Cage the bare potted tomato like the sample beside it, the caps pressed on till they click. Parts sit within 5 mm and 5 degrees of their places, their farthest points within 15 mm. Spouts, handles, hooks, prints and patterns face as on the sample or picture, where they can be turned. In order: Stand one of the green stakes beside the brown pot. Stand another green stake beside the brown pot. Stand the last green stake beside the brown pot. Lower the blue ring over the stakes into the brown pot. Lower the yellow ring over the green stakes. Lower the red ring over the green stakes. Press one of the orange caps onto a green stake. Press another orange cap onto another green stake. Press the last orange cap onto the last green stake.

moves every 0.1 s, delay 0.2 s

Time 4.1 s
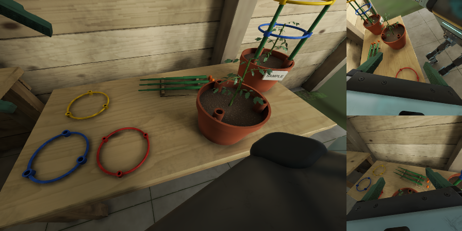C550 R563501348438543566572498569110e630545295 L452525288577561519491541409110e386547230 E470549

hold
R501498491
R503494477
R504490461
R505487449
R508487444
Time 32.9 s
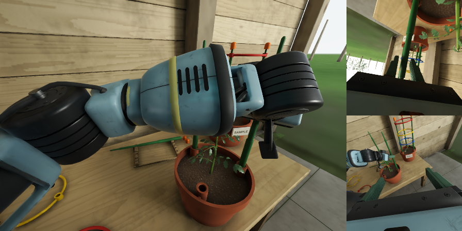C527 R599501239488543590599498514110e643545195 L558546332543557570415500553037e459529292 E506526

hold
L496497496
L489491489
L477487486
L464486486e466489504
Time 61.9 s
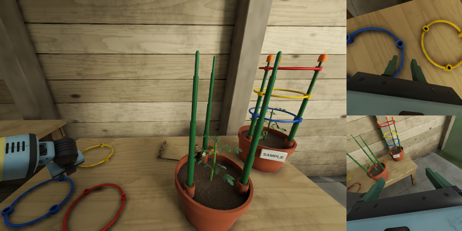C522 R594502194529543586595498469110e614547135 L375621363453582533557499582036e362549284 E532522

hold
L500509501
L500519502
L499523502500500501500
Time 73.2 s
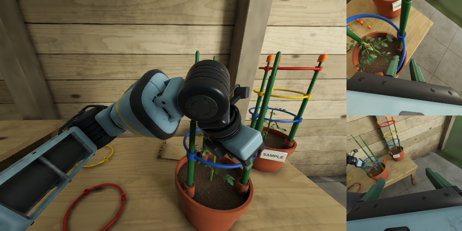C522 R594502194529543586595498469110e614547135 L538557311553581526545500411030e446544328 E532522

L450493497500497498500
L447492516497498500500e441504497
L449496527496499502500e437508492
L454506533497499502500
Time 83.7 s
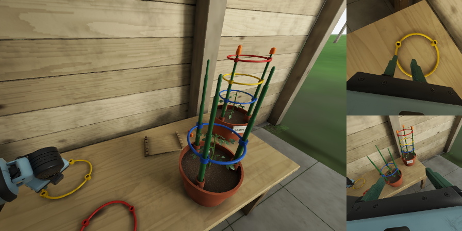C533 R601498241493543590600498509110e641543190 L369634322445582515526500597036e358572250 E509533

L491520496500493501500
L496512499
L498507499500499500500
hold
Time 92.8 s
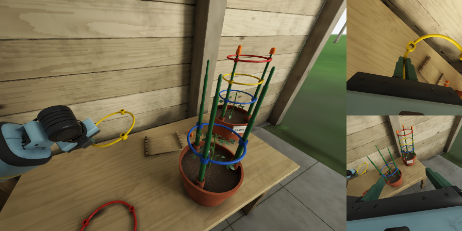C533 R601498241493543590600498509110e641543190 L415595345478581554569474567008e371577270 E509533

L541453514505520497500
L540452512504520497500
L540451511503520497500
L540451509503520498500
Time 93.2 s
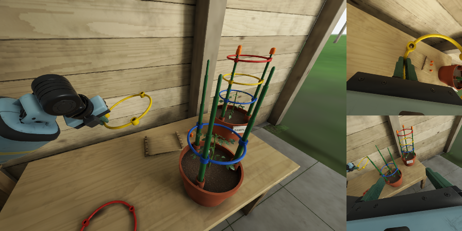C533 R601498241493543590600498509110e641543190 L433574351499578563585467542008e379573281 E509533

L540452507503519498500
L540452505503519499500
L541452504503520500500
L542454502502519501500
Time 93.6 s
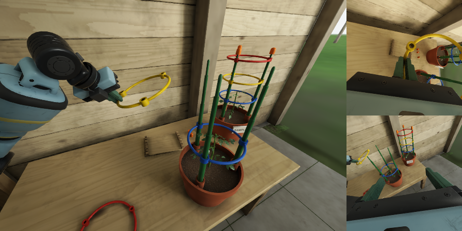C533 R601498241493543590600498509110e641543190 L450553355520575563592464514008e391565292 E509533

L544455501502518502500
L546458499502518504500
L548462497503518506500
Re500500500 L552467496503517508500e537456503
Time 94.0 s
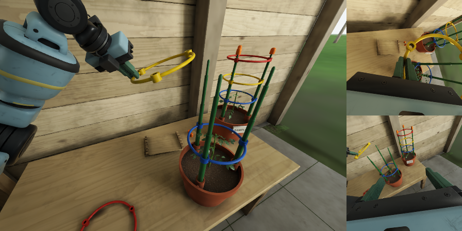C533 R601498241493543590600498509110e641543190 L469532356537574557593465485008e406551301 E509533

L553473496504515510500e541456500
L555478495504514512500e546462496
L556484494504513513500e552468493
L550489495505512511500e548474492
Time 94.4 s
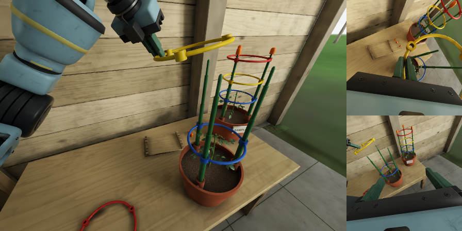C533 R601498241493543590600498509110e641543189 L491517355541577549589478460008e424533303 E509533

L542496496504511509500
L528502498502507506500
L517507499501504503500
L509507500501503501500
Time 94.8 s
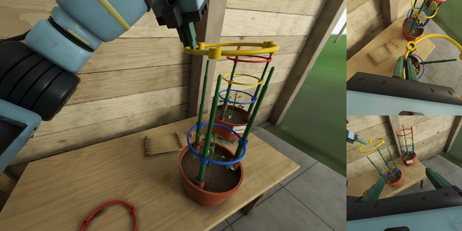C533 R601499242493543590600498509110e641543190 L513513353536581547582496443008e444522300 E509533

L504504500
hold
L500500500
hold
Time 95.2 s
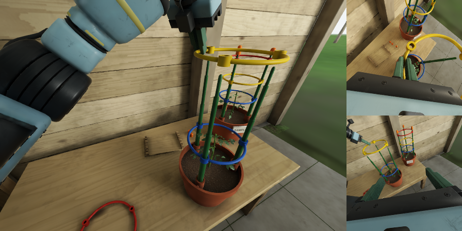C533 R601498241493543590600498509110e641543190 L518515353535581546580500439008e448522299 E509533

hold
L499504500
L499509500499501500500
L499511501
L500512500
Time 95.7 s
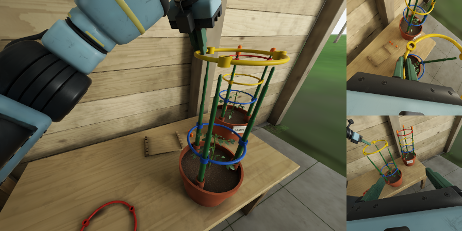C533 R601498241493543590600498509110e641543190 L518516353535581546580500439008e448523300 E509533

L500512500
L500513500
L500515500
L500516500
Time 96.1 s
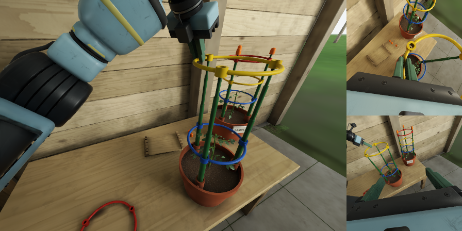C533 R601498241493543590600498509110e641543190 L518521353536582545579500439008e446526301 E509533

L500515500
L500511500
L500507500
L500504500
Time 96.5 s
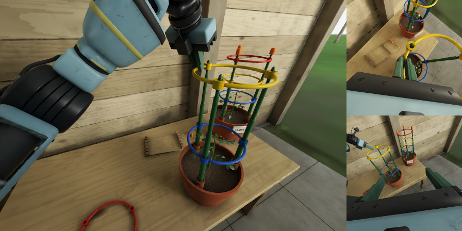C533 R601498241493543590600498509110e641543190 L518528353536582545579499439008e444531303 E509533

hold
hold
hold
L500502499
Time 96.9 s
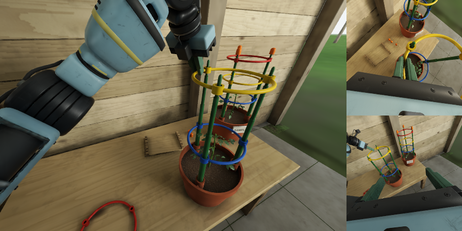C533 R601498241493543590600498509110e641543190 L518530353536582545579499439008e443533303 E509533

L500504499
L500506500500499500500
L500507500
L500510500
L500513500
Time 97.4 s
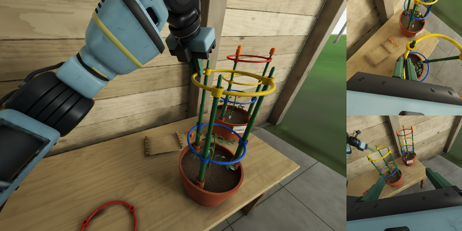C533 R601498241493543590600498509110e641543190 L518532353535582545579500439008e443534304 E509533

L501519500
L501524500
L500529500
L499532500
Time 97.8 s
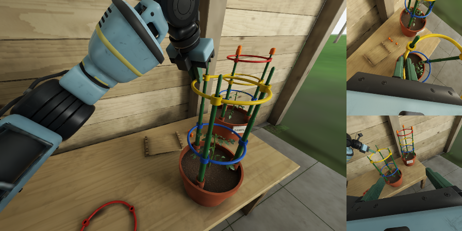C533 R601498241493543590600498509110e641543190 L518538353535582546580500439008e441538305 E509533

L500533500
L500531500
L500526499
L500519499
